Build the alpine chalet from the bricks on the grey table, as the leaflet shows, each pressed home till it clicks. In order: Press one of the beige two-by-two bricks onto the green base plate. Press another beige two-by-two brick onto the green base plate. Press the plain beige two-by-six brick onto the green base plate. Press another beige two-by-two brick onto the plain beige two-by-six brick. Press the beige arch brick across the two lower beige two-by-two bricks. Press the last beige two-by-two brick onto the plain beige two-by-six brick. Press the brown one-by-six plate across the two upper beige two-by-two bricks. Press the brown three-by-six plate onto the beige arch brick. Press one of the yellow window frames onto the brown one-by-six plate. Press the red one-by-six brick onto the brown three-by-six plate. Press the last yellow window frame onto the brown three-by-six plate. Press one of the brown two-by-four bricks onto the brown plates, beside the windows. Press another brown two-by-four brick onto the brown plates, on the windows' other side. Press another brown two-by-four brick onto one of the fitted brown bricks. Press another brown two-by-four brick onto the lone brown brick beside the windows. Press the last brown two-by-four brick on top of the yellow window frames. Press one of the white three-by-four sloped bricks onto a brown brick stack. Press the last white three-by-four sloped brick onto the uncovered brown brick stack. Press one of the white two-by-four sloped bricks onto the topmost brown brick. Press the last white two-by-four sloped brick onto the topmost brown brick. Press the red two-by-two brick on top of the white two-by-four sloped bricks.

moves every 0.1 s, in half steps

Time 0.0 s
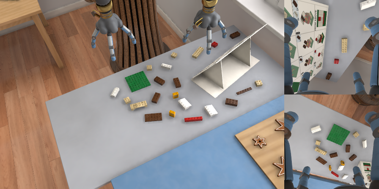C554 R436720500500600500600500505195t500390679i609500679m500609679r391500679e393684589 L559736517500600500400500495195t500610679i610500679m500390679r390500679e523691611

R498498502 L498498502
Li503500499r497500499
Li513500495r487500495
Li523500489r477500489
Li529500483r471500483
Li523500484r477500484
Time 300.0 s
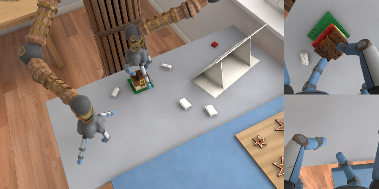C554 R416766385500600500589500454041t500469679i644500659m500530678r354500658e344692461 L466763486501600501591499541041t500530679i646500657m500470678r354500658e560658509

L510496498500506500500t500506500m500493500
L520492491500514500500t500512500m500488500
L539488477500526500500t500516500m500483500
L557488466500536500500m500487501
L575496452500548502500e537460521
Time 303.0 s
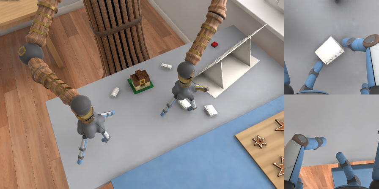C554 R416766385500600500589500454041t500469679i644500659m500530678r354500658e344692462 L526790445500600501555500416076t500548679i646500657m500452679r354500658e571660519

hold
hold
Lt500498500m500503500
Lt500496500m500505500
Lt500496500m500505500
Lt500496500m500505500
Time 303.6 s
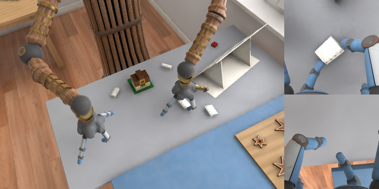C554 R416766385500600500589500454041t500469679i644500659m500530678r354500658e344692462 L526790445501600500555500416068t500544679i646500657m500456679r354500658e571660519

Lt500496500m500505500
Lt500496500m500505500
Lt500496500m500505500
Lt500499500m500502499
Lt500493497i497500503m500512495r503500503
Lt500486494i493500506m500522490r507500506
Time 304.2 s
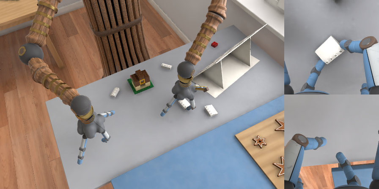C554 R416766385500600500589500454041t500469679i644500659m500530678r354500658e344692462 L526790445501600500555500416060t500540679i646500658m500461679r354500658e571660519

L500498504t500481492i492500506m500528487r507500506
L500488504t500482492i492500506r508500506
L496476506t500481492i492500506r508500506
L481462517i492500505r508500506e504474496
L465454533500502502500i492500505r508500505e508466498
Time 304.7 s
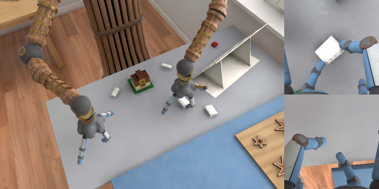C554 R416766385500600500589500454041t500469679i644500659m500530678r354500658e344692462 L524786447500600500555500416057t500539678i633500668m500462678r366500668e573656519

L445452548500506500500i492500505r508500505e508466500
L428454562500508500500i492500505r508500505e502470496
L422456568500508500500i492500505r508500505e496472492
L422456568502506500500i491500504r506500503e494472490
L420456568502506502500e488474486
